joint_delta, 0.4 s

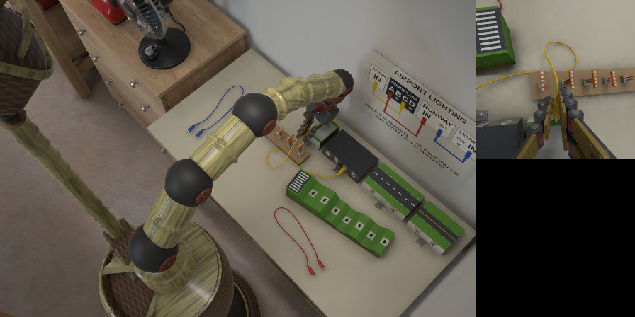R joints -5 45 24 58 10 71 -3, 676 108 91, -34 13 -93, -3 99 15, 10. Torso joints 247. Base. Camera 59 -480 1571, 23 40 -89, 78 -62 -8

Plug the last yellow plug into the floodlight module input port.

R499466538543505407485490 B500500500
